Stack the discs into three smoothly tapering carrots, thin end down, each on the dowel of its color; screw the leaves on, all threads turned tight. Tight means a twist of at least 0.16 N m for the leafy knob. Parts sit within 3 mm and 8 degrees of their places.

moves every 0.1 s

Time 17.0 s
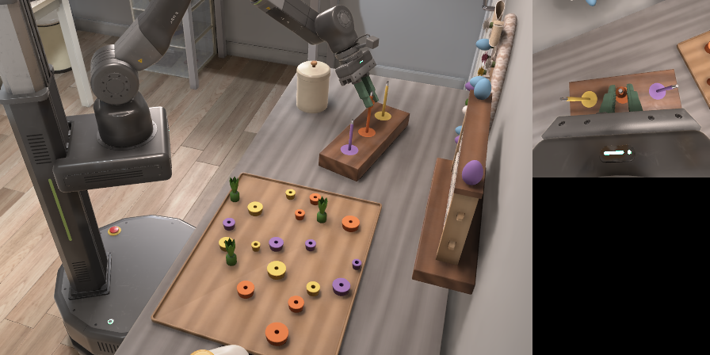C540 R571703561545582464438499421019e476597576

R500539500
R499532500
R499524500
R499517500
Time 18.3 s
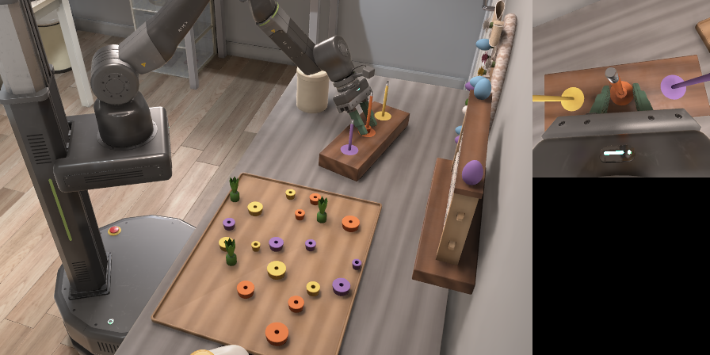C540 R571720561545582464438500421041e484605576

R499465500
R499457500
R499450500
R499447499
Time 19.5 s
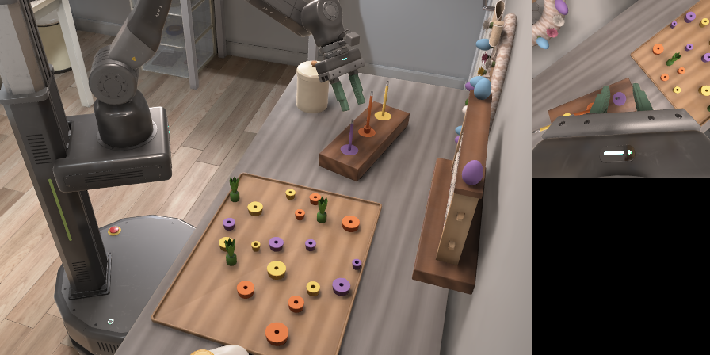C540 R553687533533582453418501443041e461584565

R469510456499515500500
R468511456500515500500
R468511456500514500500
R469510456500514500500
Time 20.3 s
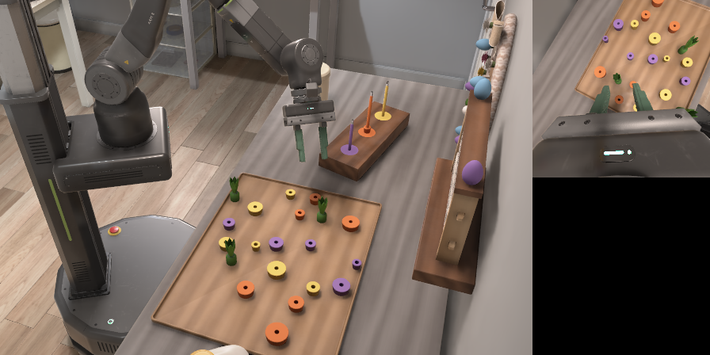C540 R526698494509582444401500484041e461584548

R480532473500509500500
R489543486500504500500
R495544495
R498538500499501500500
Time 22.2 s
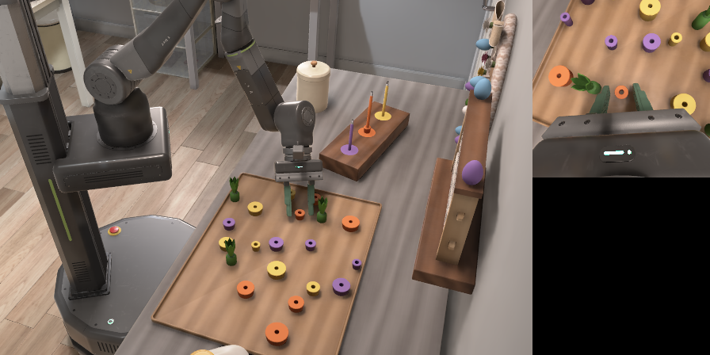C540 R520732486504582442400500493041e480603536

hold
hold
R500500500500500500460
hold
R499499501
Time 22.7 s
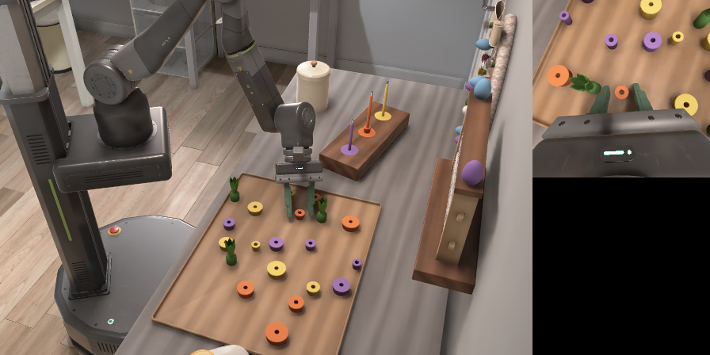C540 R521732486504582443400500493041e481603536

hold
hold
hold
hold
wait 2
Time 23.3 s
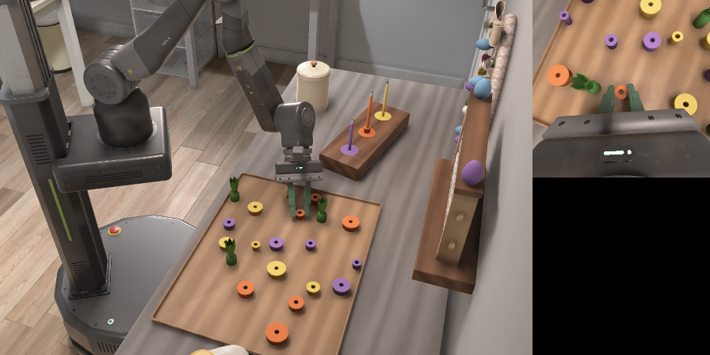C540 R521732486504582443400500493023e481603536

hold
R499499501
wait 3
R499489501
R500477501
R502466505500498500500
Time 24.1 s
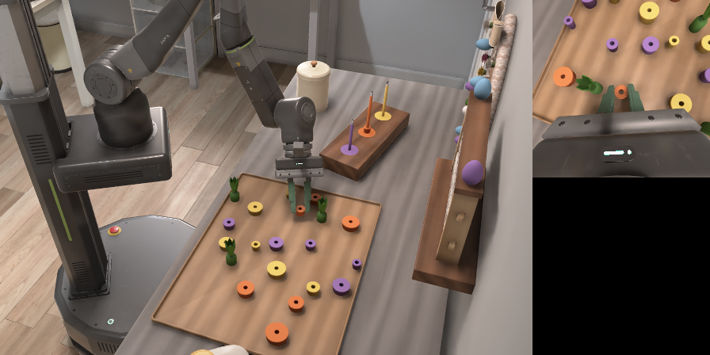C540 R521729486504582443400500493023e478600538

R505460510500497500500
R513462521500493500500
R522469533500489500500
R527475540500488500500
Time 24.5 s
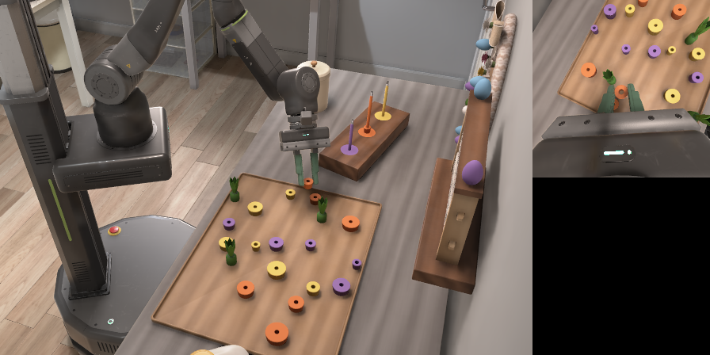C540 R527712495510582444402500482023e470591546

R528478541500487500500
R527479541500486500500
R527478542500486499500
R528478542500487499500
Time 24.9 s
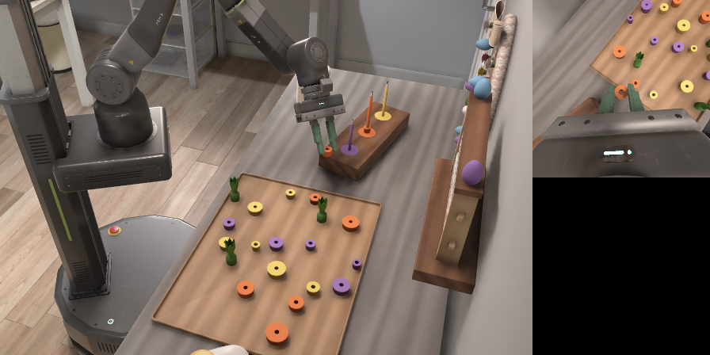C540 R539702514522582447407500462023e466587557

R528479542500487500500
R528479542501486500500
R527478541501486500500
R527479541500486500500
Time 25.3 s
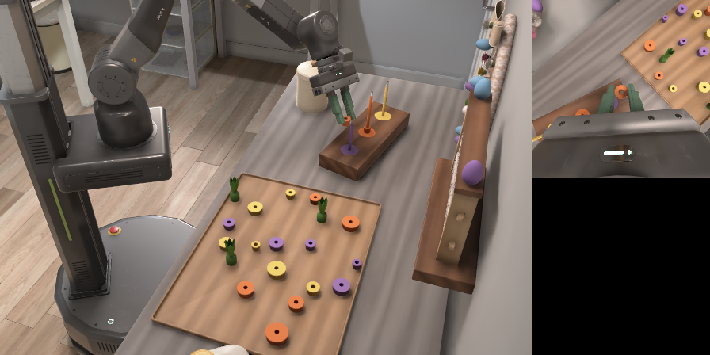C540 R552693533532582453417500444023e464586565

R528480542500487500500
R528479542500487500500
R527480541500486499500
R524488536500488499500
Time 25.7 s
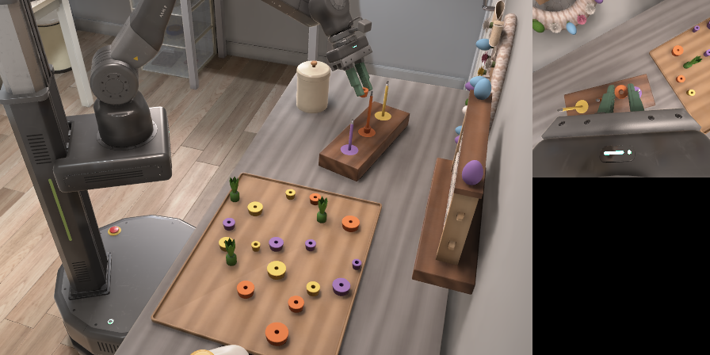C540 R563685549540582459429499430023e464586571

R519497530501490500500
R512505519501493500500
R505509509
R501507503
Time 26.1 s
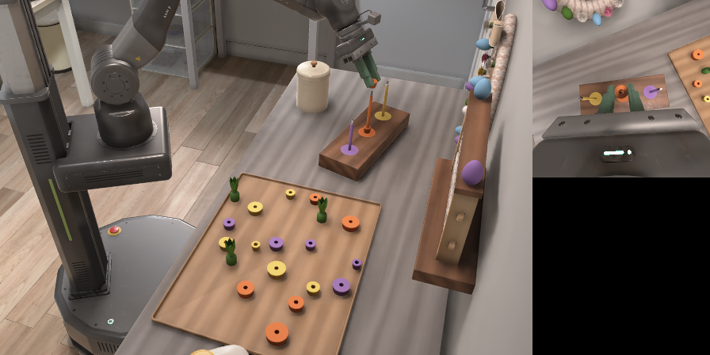C540 R571686561545582465438500421023e467589575

hold
hold
R499499499
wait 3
R499499499
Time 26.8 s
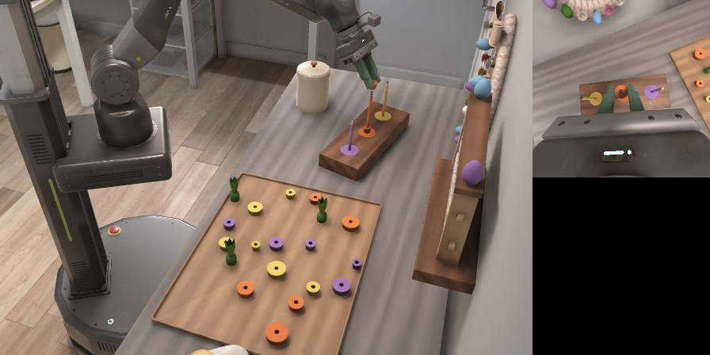C540 R571686561545582465438500421023e467589575

hold
hold
hold
R500501500
R500503500
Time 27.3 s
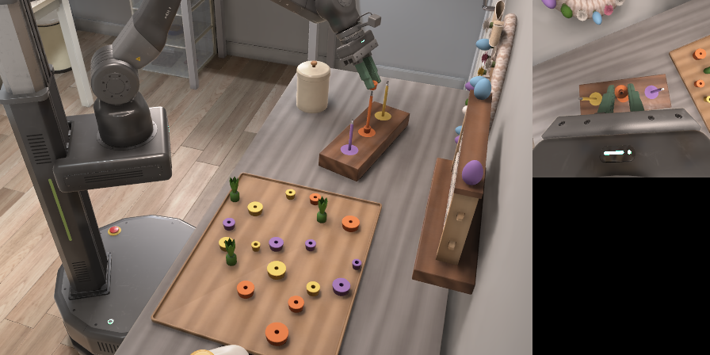C540 R571687561545582465438500421023e467590575

R500505500
R499508500
R499511500
R499513500
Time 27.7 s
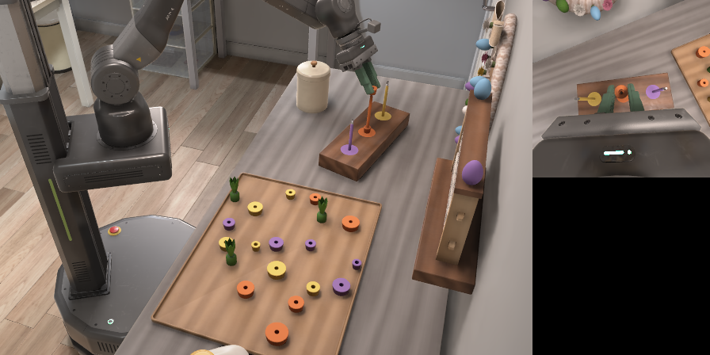C540 R571691561545582465438500421023e469591575

R499518500
R499524500
R500531500
R499536500
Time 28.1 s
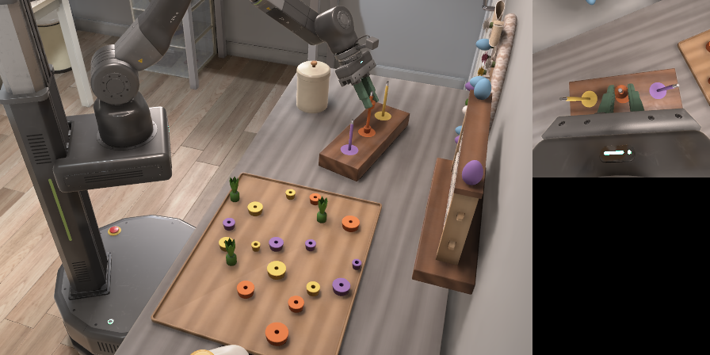C540 R571703561545582465438500421023e474595576

R499534500
R499528500
R499521500500499500500
R499515499
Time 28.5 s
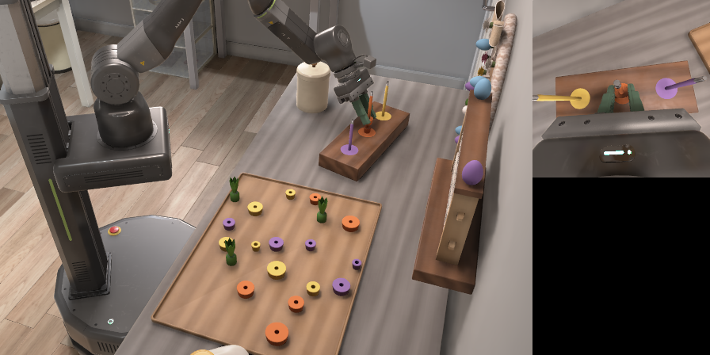C540 R571715561545582465439500421023e481602576

R499509499
R499505500500500500522
hold
hold
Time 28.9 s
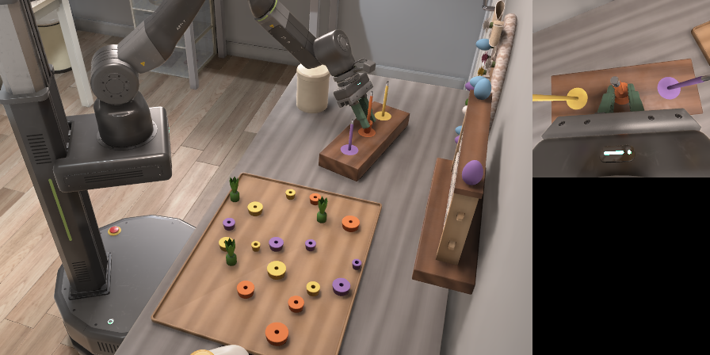C540 R571717561545582465439500421029e482603576

hold
hold
hold
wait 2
R499489500
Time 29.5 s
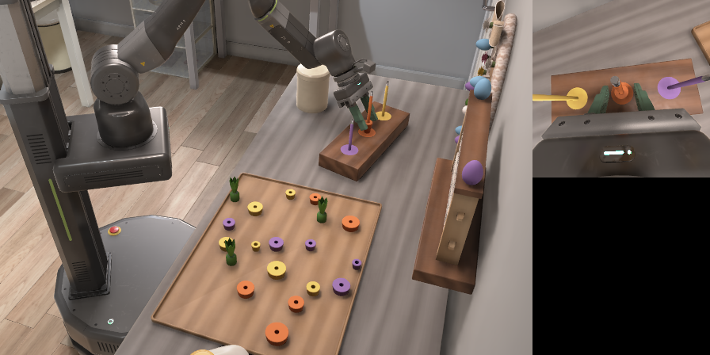C540 R571717561545582465439500421045e482603576

R499477500
R499466500
R499458500
R499451499
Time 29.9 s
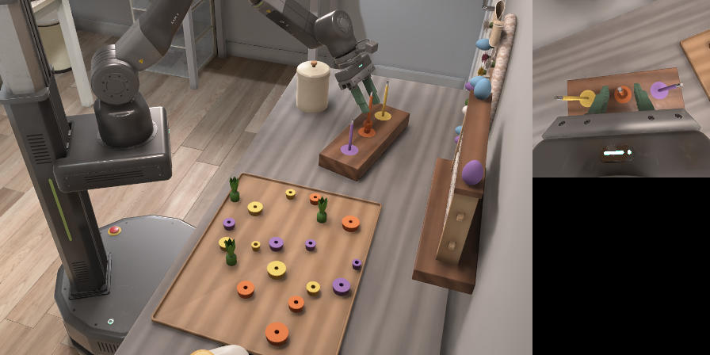C540 R571701561545582465439500421045e475596576

R498449498500501500500
R494451493500503500500
R489457484500506500500
R481479471500511500500
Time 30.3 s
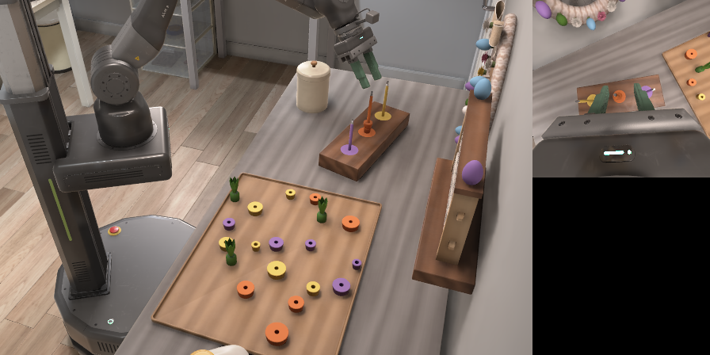C540 R568681556543582462434501425045e465587573

R474503461499516500500
R472518458499517500500
R472524460500516500500
R473526461500516500500
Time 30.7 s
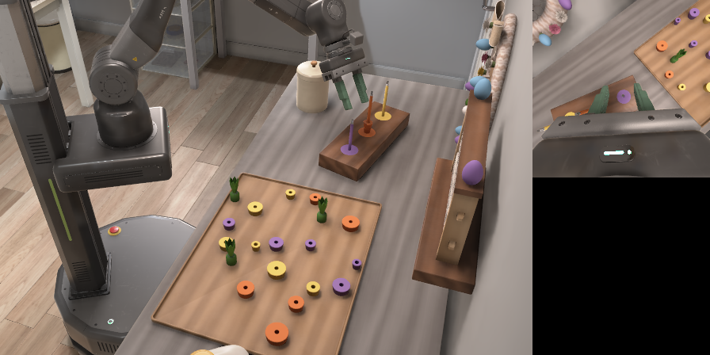C540 R556690537532582453417500444045e464586568

R474527461500516500500
R473527461500515500500
R473527462500515500500
R473526462499515500500
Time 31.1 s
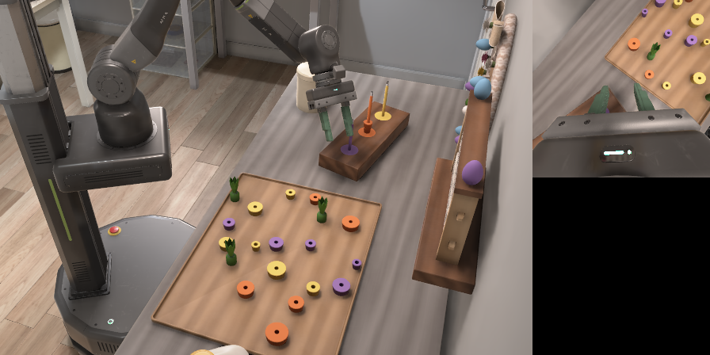C540 R545702520520582447406500465045e468589561

R473526462499515500500
R473527463500515500500
R475528465500515500500
R480529472500512500500
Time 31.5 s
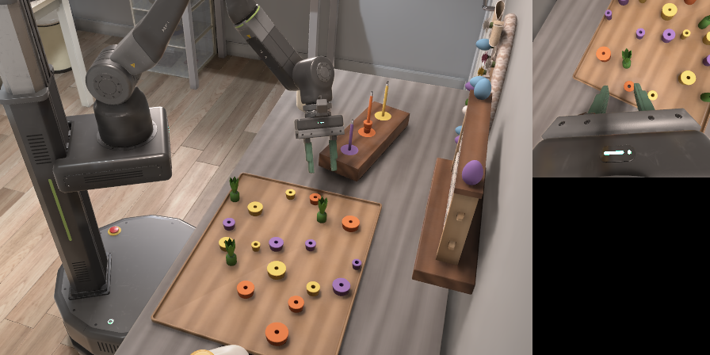C540 R534715504507582443401500487045e474594553

R486528481500507500500
R492522490500504500500
R496515496
R498507499
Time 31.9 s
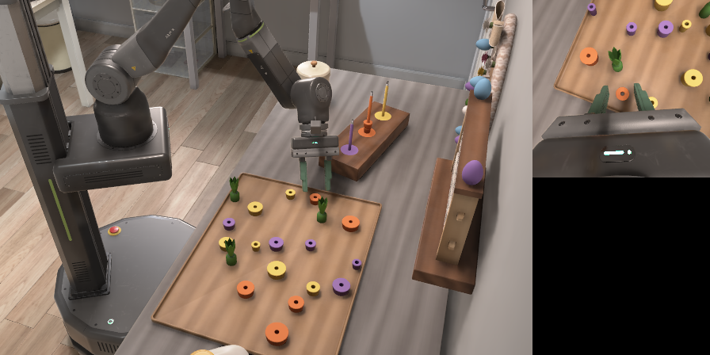C540 R531724500504582443400500492045e480600548

hold
hold
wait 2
R500499502
hold
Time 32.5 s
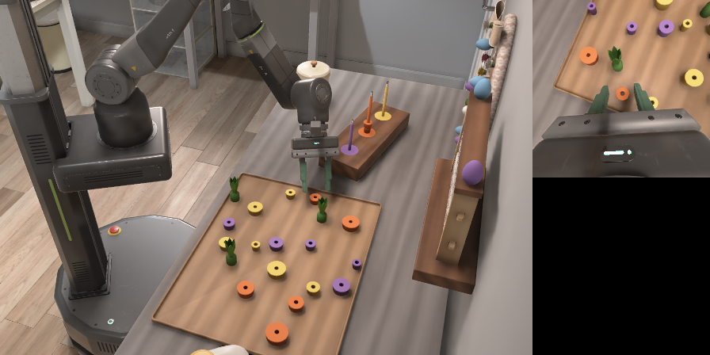C540 R531724500504582443400500492045e480600548

hold
hold
R498503501
R498508501
R499513500
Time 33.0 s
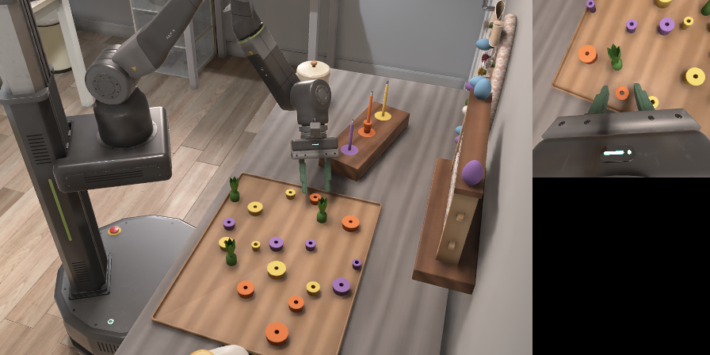C540 R531726500504582443400500492045e481601548

R499515500
R499513501
R499509501
hold
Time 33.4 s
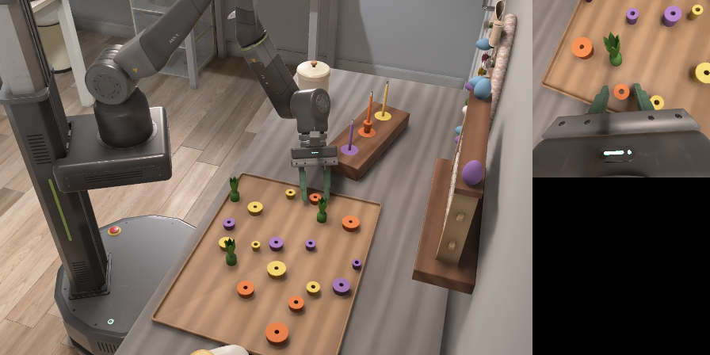C540 R531732500504582443400500492045e485605547

R499500500
R499499500500501500460
R499499500500501500460
R499499501500500500460
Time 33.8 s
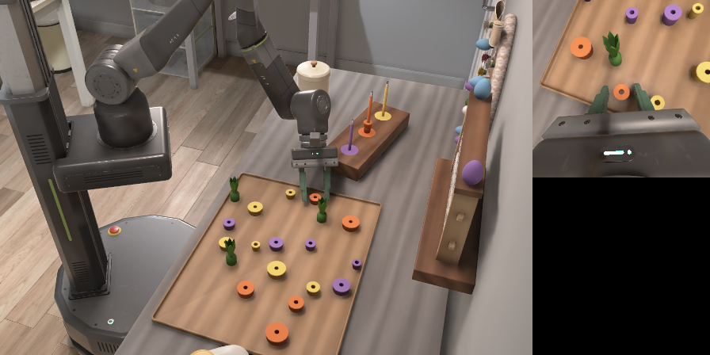C540 R531732500504582443400500493041e485605547

R499499501499500499460
hold
R499499500500500500500
hold
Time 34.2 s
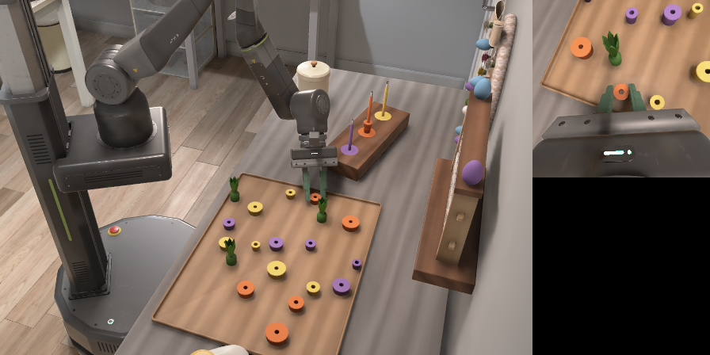C540 R531732500504582443400500493027e485605547

hold
hold
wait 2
R499489501
R500478502500499500500
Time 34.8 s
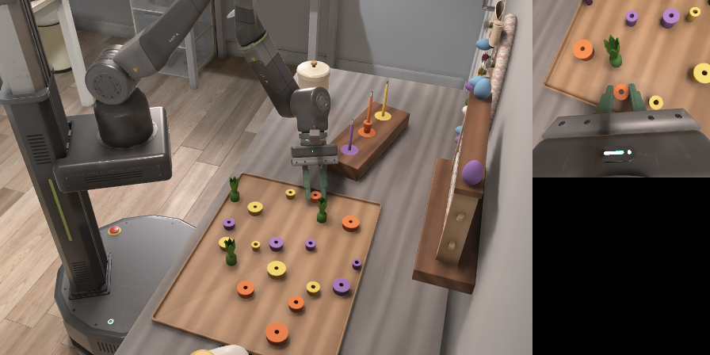C540 R531729500504582443400500493027e484604547

R502468505500498500500
R505462509500497500500
R512462520500493500500
R519466530500488500500
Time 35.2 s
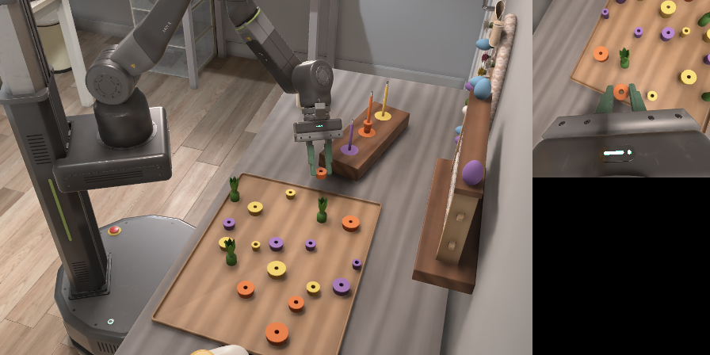C540 R535713507509582444401500484027e475595552

R524470536500486500500
R525473537500485500500
R524474538500485500500
R525474538500485500500
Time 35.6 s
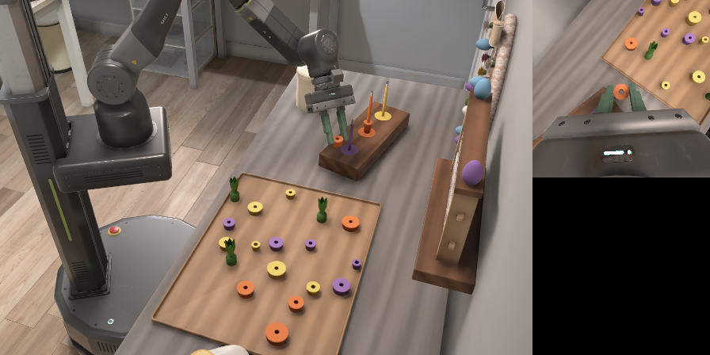C540 R546701523522582447408500462027e470590561

R525475538500484500500
R525475538500484500500
R525475539500485499500
R526477540500485499500
